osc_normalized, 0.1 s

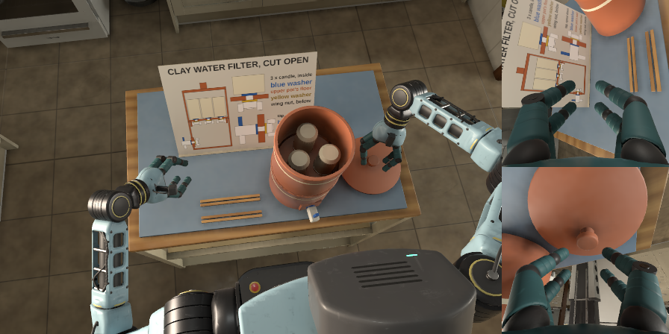R 428 -264 918, -45 22 -87, -43 -91 -1, 45, tips 19 -30 131, 19 31 131, -19 31 131, -19 -31 131. L 431 282 1022, 48 -57 -66, -81 -1 -58, 27, tips 19 22 131, 19 -22 131, -19 -22 131, -19 22 131. Base. Camera 110 136 1941, 32 -4 -95, -13 -99 0

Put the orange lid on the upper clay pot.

[-0.002, -0.001, -0.048, 0.001, 0.003, -0.006, 0.19, 0.000, 0.000, 0.000, 0.000, 0.000, 0.000, 0.000, 0.000, 0.000, 0.000, 0.000, 0.000, 0.000, 0.000, 0.000, 0.000, 0.000, 0.000, 0.51, 0.000, 0.000, 0.000, 0.000, 0.000, 0.000, 0.000, 0.000, 0.000, 0.000, 0.000, 0.000, 0.000, 0.000, 0.000]
